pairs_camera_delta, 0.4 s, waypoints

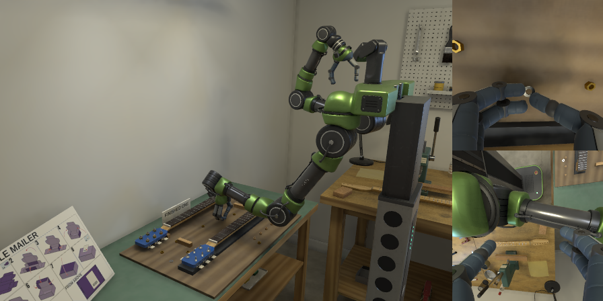R 556 -334 1671, 11 98 14, -82 1 58, 90, tips 0 -54 146, 12 53 147, -12 53 147. L -11 328 1713, 3 95 32, 59 -27 76, 3, tips 0 11 130, 12 -11 131, -12 -7 130. Base. Camera 1672, 1 -96 -27

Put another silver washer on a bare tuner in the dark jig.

R: position x=+0 y=+0 z=-1 grip=+1 thumb thumb_x=+0 thumb_y=+0 thumb_z=+0 index index_x=+0 index_y=+0 index_z=+0 middle middle_x=+0 middle_y=+0 middle_z=+0 | L: position x=-50 y=+17 z=-153 rotation rx=-0.1 ry=-17.2 rz=-5.1 grip=-3 thumb thumb_x=+0 thumb_y=-4 thumb_z=-2 index index_x=+0 index_y=+4 index_z=-2 | base forward=+0 left=+0 turn_left=+0.0
